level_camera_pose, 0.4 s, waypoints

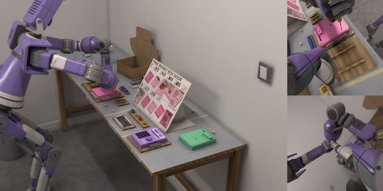R -375 959 2339, -99 -2 11, 11 -8 99, 0, tips 66 95 80, 23 44 59, 5 42 51, -12 42 48. L -282 1053 2502, -30 82 49, -43 -57 70, 18, tips 15 -24 124, 15 -70 125, 7 -43 74, -10 -40 66. Base. Camera 1122, 0 44 90, 100 0 0
R406740835401498511511492599000t500500500i500500500m500500500r500500500 L430763876470582549457443570018t500500500i500500500m500500500r500500500 B500500500

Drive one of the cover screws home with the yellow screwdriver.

R406742839406497534535493594000t499501500i501504498m500504501r500502499 Li500501500r500500499
